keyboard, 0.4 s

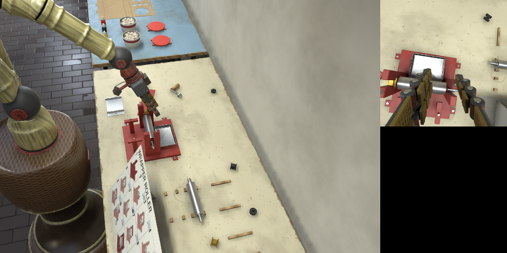R -112 915 921, 37 93 5, 41 -12 -90, 42. Base. Camera 1176, 3 74 67, 100 -4 0

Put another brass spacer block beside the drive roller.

> d50 r3 s93 k6 q7 l2
